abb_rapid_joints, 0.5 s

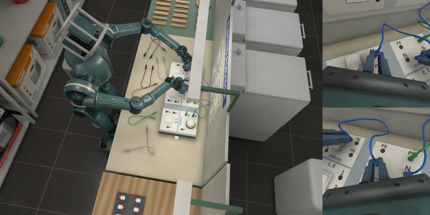R joints 76 -2 -96 54 -129 40 44, 650 112 94, 61 35 -71, 50 -86 0, 11. L joints 75 40 -93 63 -85 27 -14, 696 234 93, 63 -37 -68, -51 -86 -1, 11. Torso joints 409. Base. Camera 558 -855 1572, -4 47 -88, 99 15 3
T_ROB_R: MoveAbsJ [76.3,-1.9,-96.0,54.3,-128.8,40.3,44.4], vmax, fine, tool0;
T_ROB_R: g_MoveTo 11.3;
T_ROB_L: MoveAbsJ [75.2,39.5,-92.8,62.7,-84.6,27.2,-13.8], vmax, fine, tool0;
T_ROB_L: g_MoveTo 10.7;
Set_torso [408.8];
Set_base [0.0,0.0,0.0];

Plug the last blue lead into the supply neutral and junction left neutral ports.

T_ROB_R: MoveAbsJ [75.6,-3.6,-95.7,50.9,-127.2,39.2,42.2], vmax, fine, tool0;
T_ROB_R: g_MoveTo 0.0;
T_ROB_L: MoveAbsJ [74.8,37.1,-92.0,59.1,-82.8,29.0,-15.9], vmax, fine, tool0;
T_ROB_L: g_MoveTo 0.0;
Set_base [-0.1,-0.3,0.0];
